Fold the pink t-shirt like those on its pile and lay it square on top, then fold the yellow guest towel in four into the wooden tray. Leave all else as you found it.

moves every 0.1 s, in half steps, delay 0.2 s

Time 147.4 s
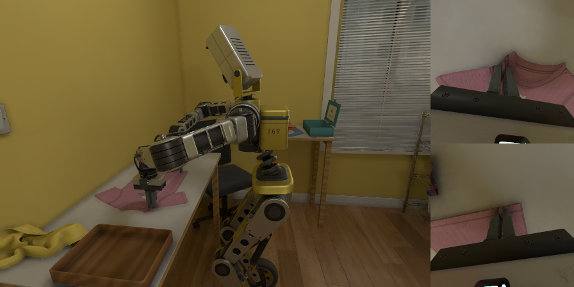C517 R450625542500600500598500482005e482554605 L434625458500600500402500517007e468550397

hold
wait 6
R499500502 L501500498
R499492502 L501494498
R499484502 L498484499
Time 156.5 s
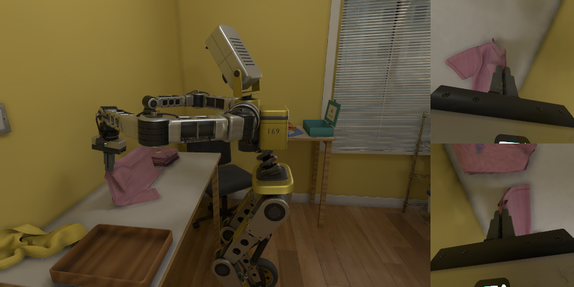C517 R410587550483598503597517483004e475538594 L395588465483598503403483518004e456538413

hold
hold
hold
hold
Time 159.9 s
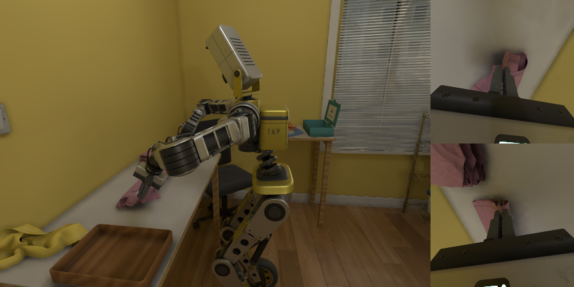C517 R439616544450586508585551484004e484552607 L424616460450586509415449515004e477551390

R513514498 L514514496500500506500
R513512499501500504500 L513510498501500504500
R513510498 L513510498501500504500
R511508497501500504500 L513510498
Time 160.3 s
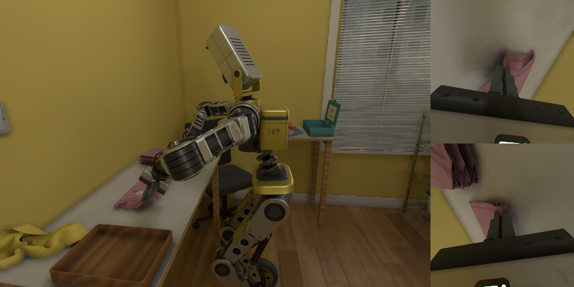C517 R443619544446583510582555485004e484555607 L428619459446583510418445515004e479552388

R511508499 L511508497501500502500
R509506498 L507506498501500504500
R504504499499500502500 L504504499
hold
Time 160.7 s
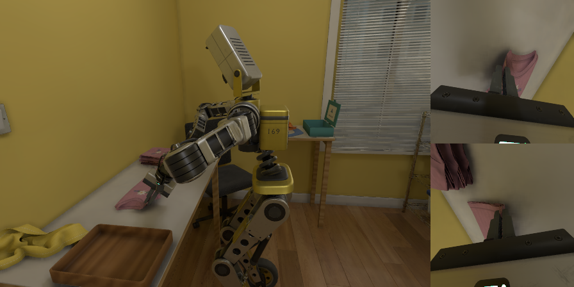C517 R445621543444582510581557486004e484556607 L430621459444582510419443514004e481553388

R502500501
hold
hold
R502500501 L502500499
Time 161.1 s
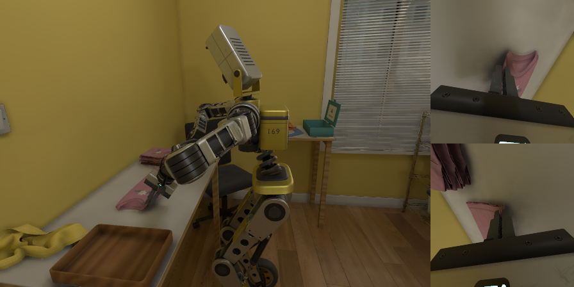C517 R446621543444582510581557485004e484557607 L430621459443582510419443514004e481553387

R506500500 L507500498
R509500498 L511500499
R509500498 L509500498
R509500496 L509500498
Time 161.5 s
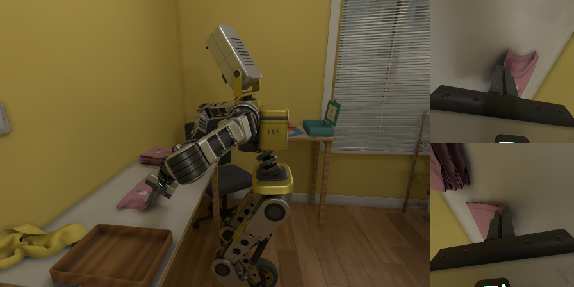C517 R447621543444582510581557485004e484557607 L432621459443582510420442515004e481553387

R509500498e495494495 L509500498
Re497494497 L505500497
R502500501
hold
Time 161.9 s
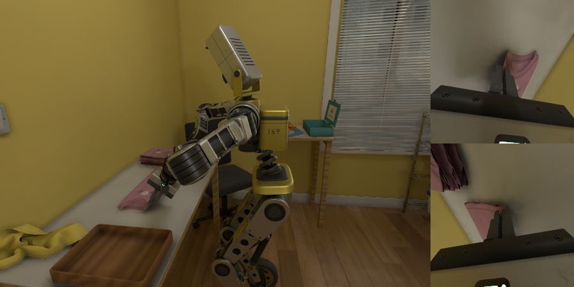C517 R449621543444582510581557485004e484556606 L433621458443582510419442514004e482554387

R500500500
hold
R500500500500500500510 L500500500500500500510
R500500500500500500506 L500498500500500500506
R500498500500500500506 L500496500500500500516
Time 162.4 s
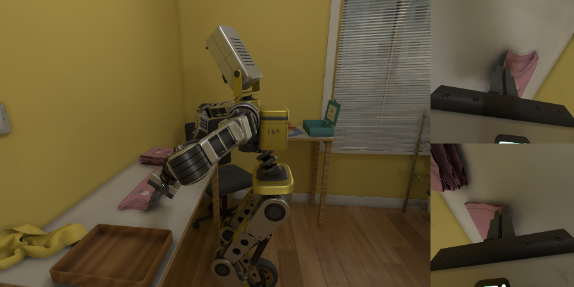C517 R449621543444582510581557485014e484557606 L433622458444582510419443514004e482554387

R500496500
R502496499500500500510 L502498501500500500520
R511498499 L509498498
R518498497 L518496497
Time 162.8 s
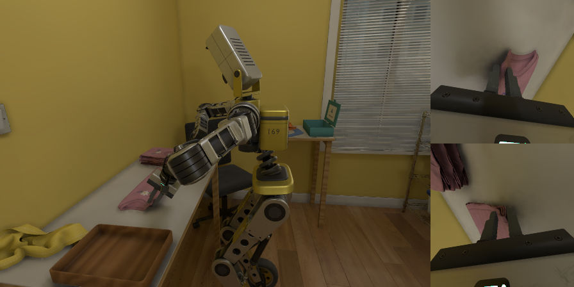C517 R449621543444582510581557485025e484556607 L434621458444582510419443515024e482553386

R522498496501500498500 L522498496499500498500
R524498494500500494503 L524498494498500493503
R524496494498500491500 L524498494498500491500
R524496494498500493500 L526496495500500494500
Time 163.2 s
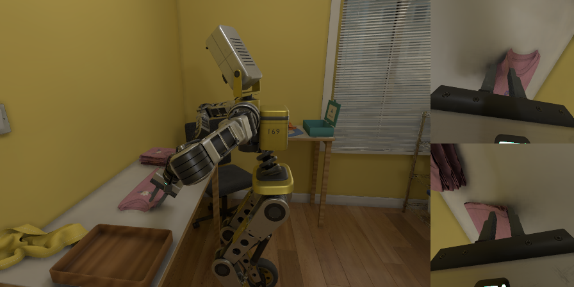C517 R453620542446583510582555485028e484557606 L438620457446583510418445515027e484553385

R522494496498500493500 L522494496498500493500e503488497
R518494497498500491506 L518494497498500491507
R513492499499500487500 L511492497497500489500
R511488499498500485506 L509488496496500484505
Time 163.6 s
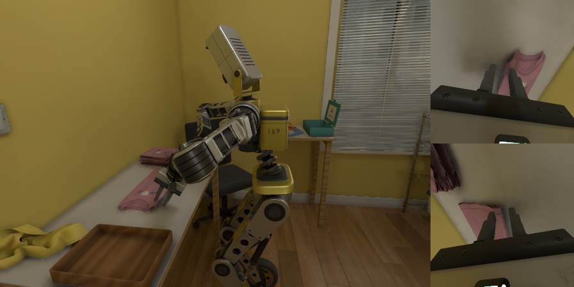C517 R458619541451587509585550485034e484556607 L443619457451586509415450515034e486551384

R507480498496502484500 L506480500497500482500
R505476497496500484505 L506476500497500482505
R505472497497500482500 L507472498497500482500
R504468499497500482505 L506468500496500484506
